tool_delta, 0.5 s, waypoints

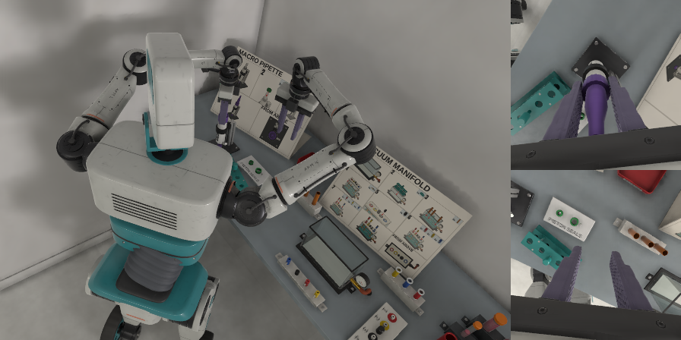R 254 888 989, 0 100 0, 86 0 -51, 42. L 38 986 1138, 0 100 0, 8 0 100, 37. Base. Camera 1154, 12 74 67, 99 -16 0

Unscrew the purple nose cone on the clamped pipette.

R500500500 L498500498500499369463 B499500500
